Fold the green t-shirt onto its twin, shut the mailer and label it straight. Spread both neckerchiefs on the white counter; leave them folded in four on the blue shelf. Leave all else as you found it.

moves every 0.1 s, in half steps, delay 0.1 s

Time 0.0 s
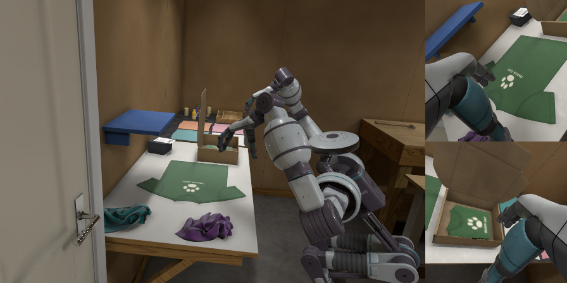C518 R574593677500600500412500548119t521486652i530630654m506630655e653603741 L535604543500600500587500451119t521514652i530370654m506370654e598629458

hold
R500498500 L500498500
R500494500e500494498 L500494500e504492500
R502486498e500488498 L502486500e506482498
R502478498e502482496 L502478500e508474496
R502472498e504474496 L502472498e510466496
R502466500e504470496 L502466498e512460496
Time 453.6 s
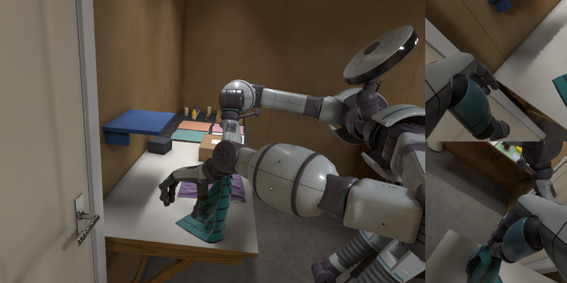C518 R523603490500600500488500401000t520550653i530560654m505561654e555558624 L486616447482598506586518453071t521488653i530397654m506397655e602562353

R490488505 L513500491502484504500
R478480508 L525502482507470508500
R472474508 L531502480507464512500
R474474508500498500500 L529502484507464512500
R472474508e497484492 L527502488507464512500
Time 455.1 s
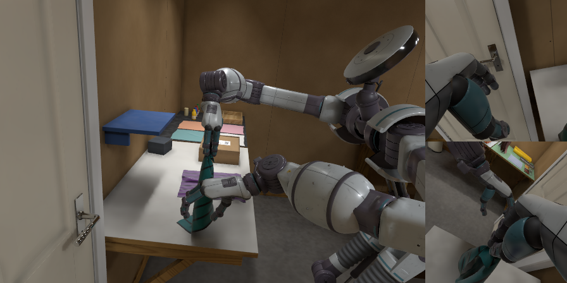C518 R505588493500600500490500400000t520550653i530560654m505561654e553553619 L501619443460589522590533529071t521488653i530396654m506397655e617568347

R470480502500498500500e495490486 L519516517532478506500
R470482502e495490486 L517518519532480504500
R470484502 L517520519530482504500
R472484502 L516518521528482504500
R474486502 L514518521526484504500
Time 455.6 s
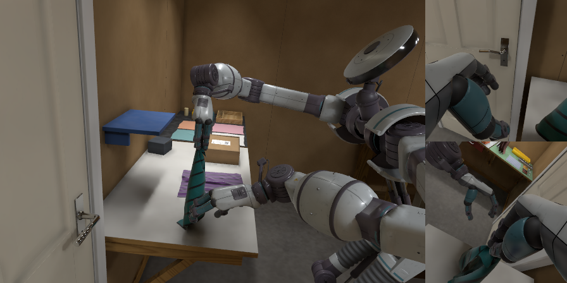C518 R497583494500600500491500400000t520550653i530560654m505561654e551551615 L506623448451578539581523554071t521488653i530396654m506397655e618570347

R474488502500498500500 L512516521524484502500e480508507
R476488502 L512516523522486502500
R478488502 L510514521520488503500
R480490501 L509516519518488501500
R482490501 L509512519516488501500
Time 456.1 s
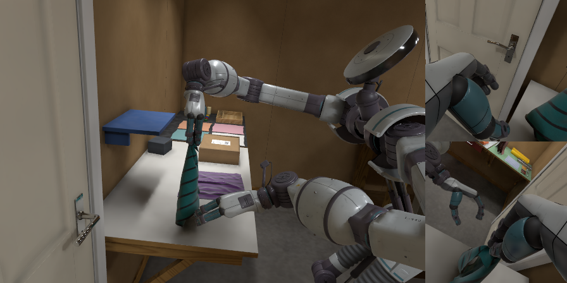C518 R490580494500600500492500400000t520550653i530560654m505561654e550550611 L508626454443567547572512569071t521488653i530396654m506397655e613573349

R482492501 L509512519516490503500
R484492501 L507512518514492503500
R486494501 L505510516512492501500
R490494501 L505508514510494501500
R490496501 L505506510508494501500
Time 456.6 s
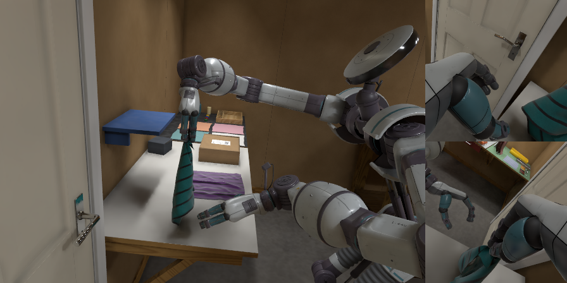C518 R486578495500600500492500400000t520550653i530560654m505561654e549550609 L510629458438560551565503576071t521488653i530396654m506397655e609578351

L502504506
hold
hold
hold
hold
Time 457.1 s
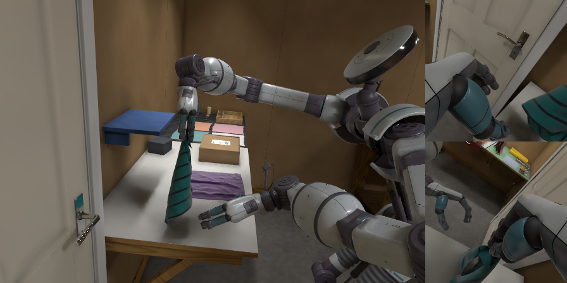C518 R485577495500600500492500400000t520550653i530560654m505561654e548549608 L511630460436557551563501578071t521488653i530396654m506397655e607579352

R500500500500498500500
hold
R500500500
hold
hold
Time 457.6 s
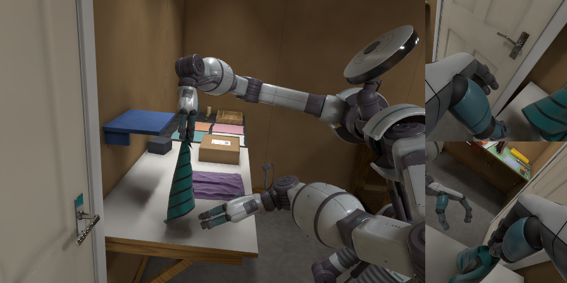C518 R485577495500600500493500400000t520550653i530560654m505561654e548549608 L511630460436557551563501578071t521488653i530396654m506397655e607579352

hold
hold
hold
hold
hold
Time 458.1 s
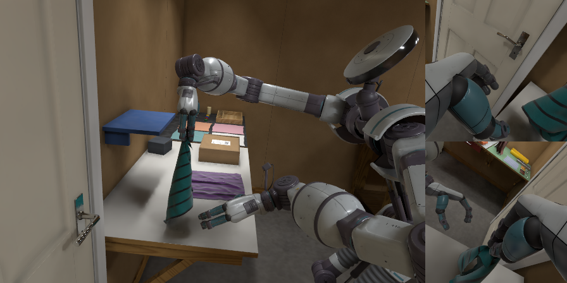C518 R485577495500600500493500400000t520550653i530560654m505561654e548549608 L511630460436557551563501578071t521488653i530396654m506397655e607579352

hold
R500498500 L500500504506500502500t501495500i500504500m500504500
R500494500 L500500506510498503500t501494500i500506500m500505500
R500492500 L501500510514498505500t500494500m500505500
R500492500 L503498512519498507500t500499500i500501500m500501500
R500492500 L503500510519498507500t500494500i500504500m500502500
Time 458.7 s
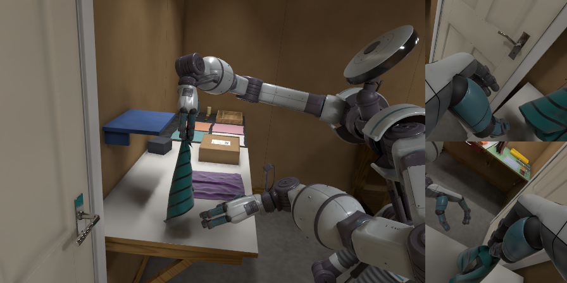C518 R485576495500600500493500400000t520550653i530560654m505561654e548549608 L511629461434551555562496578060t521482653i530402654m506402655e608580352

R500492500 L501500510516500505500t500500501i500501500
R500492500e502490502 L501500510514500505500t500499500i500501500e506518502
R500494500 L501500510514498505500t500492499i500506500m500504499e514538501
R500494500 L503500510512498505500t500499500i500501500m500501500e518548503
R500494500 L501500508512498505500e524552502
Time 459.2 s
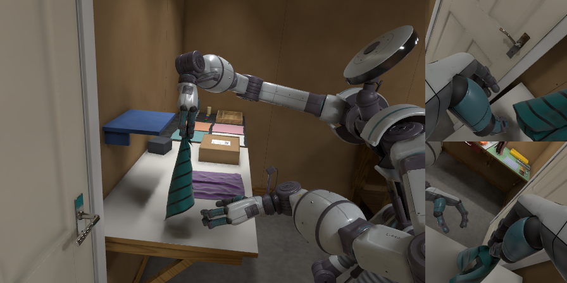C518 R485574495500600500493500400000t520550653i530560654m505561654e548547607 L511629464431540561562488578050t522476653i530407654m506405654e609585352

R500494500 L500498506512498505500t500504500e528554502
R500494500 L500500506512498505500e526554506
R500496500 L503500508512500505500e527554510
R500494500 L500500506512498505500e529556510
R500494500 L501500508514498505500e533568514
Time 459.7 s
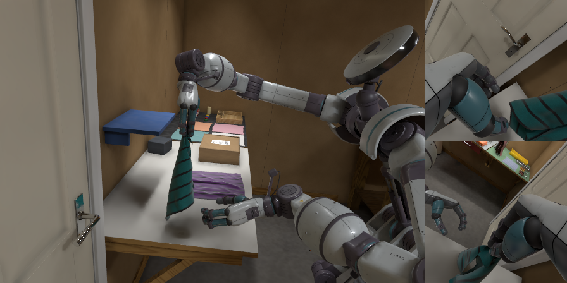C518 R485573495500600500493500400000t520550653i530560654m505561654e549546607 L511628467429531564562482577055t521480653i530405654m506404655e616599354

R500492500 L501500512519498507500e540580521
R500490500 L501500512521496509500e544586525
R500488500 L501500514523496510500e549594535
R500488500 L503502518529496512500e562616552
R500486500 L502502522533496512500e575636573
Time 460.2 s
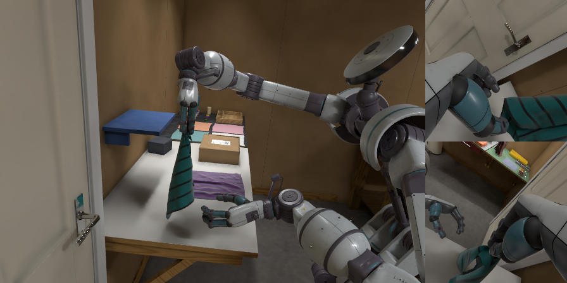C518 R485570495500600500493500400000t520550653i530560654m505561654e549545607 L511627470427515567562473574055t521480653i530405654m506404655e626619359

R502484500 L502500522535494514500e581642593
R502482500 L502500524537494513500e580636607
R500484500 L502502526537494513500e579628621
R500484500 L502500528537494515500e578620635
R500484500 L502500528535494516500e575608647
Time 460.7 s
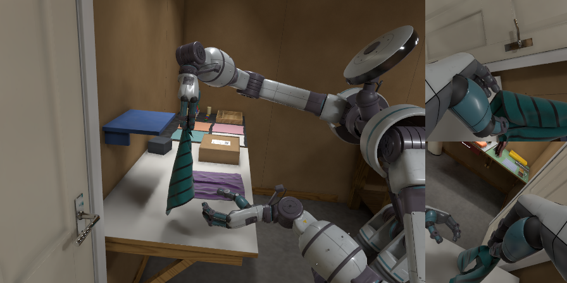C518 R485566495500600500493500400000t520550653i530560654m505561654e549543606 L511626476424485564563457565055t521480653i530405654m506404655e645652383

R500484500 L502500530535496514500e571596657
R500482500 L500498530537496513500e566582668
R500484500 L500500528537496513500e560568670
R500486500 L500500528533494512500e552550663
R500488500 L500500526529496510500e540534648
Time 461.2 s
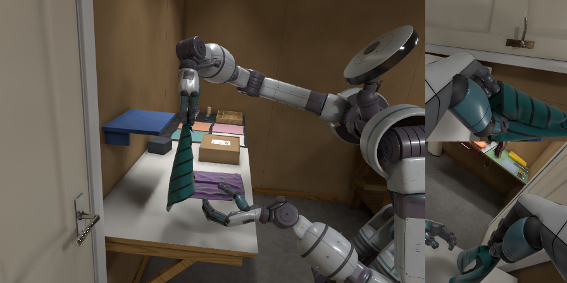C518 R485562495500600500493500400000t520550653i530560654m505561654e549541605 L511624483426458552567446551055t521480653i530404654m506404655e663675422

R500486500 L500496522525496510500e533522626
R500492500 L501500518521498509500e525514604
R500494498 L501498514517498507500
R500496498 L501500510512498503500
hold
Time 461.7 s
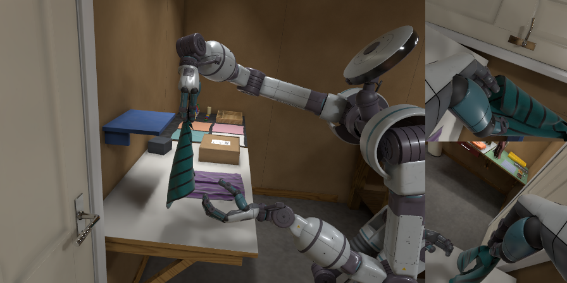C518 R485560495500600500493500400000t520550653i530560654m505561654e549540604 L511623487428443540570442542055t521480653i530404654m506404655e671681452

hold
hold
hold
hold
hold
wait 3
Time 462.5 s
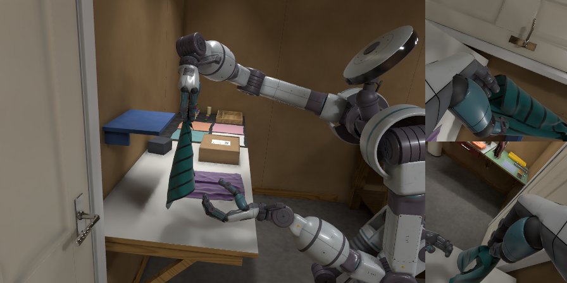C518 R485559494500600500493500400000t520550653i530560654m505561654e549540604 L511623487428443539569441542055t521480653i530404654m506404655e671681455

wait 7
L494500502t500499500
L490500503t500495500i500502500m500502500e493500517
L486500505t500498500i500501500e492502525
L484500507t500498500i500501500m500501500e488502523
L481498509t500493499i500505499m500503499e481504521
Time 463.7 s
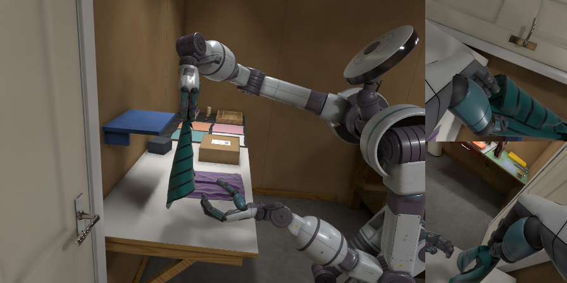C518 R485559494500600500493500400000t520550653i530560654m505561654e549539604 L509623488428443539569441542051t522477653i530406654m506406655e670681458

L476496508t500499500i500501500m500501500e477502522
L474498508t500502500e475502522
L475498510e475502522
L477496510500500502500e475502516
L478496508e476502508
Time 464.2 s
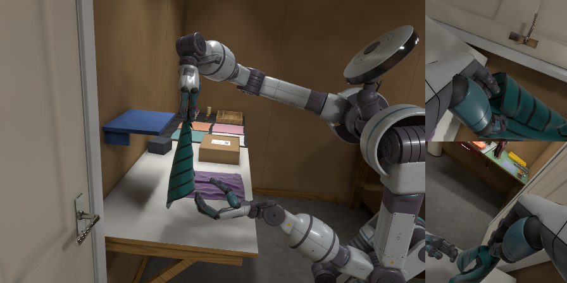C518 R485559494500600500493500400000t520550653i530560654m505561654e549539604 L504622490428443539570442542049t522476653i530407654m506407654e664682464

L480494507e476502504
L480492507e476502504
L480492507e476500504
L482492505e478500504
L484488505e478500502
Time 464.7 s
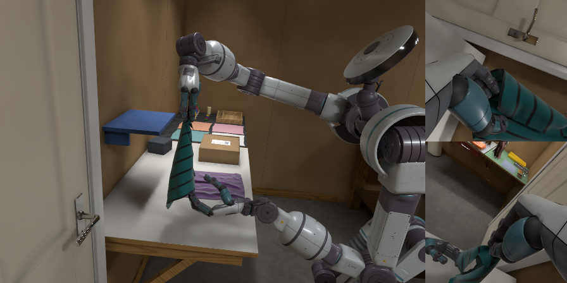C518 R485559494500600500493500400000t520550653i530560654m505561654e549539604 L498621492429442539570442542050t521477653i530407654m506407654e658682465

L484484505e476502500
L486480505e476500500
L488478505e476500500
L490480505e480500499
L492482503e482500497
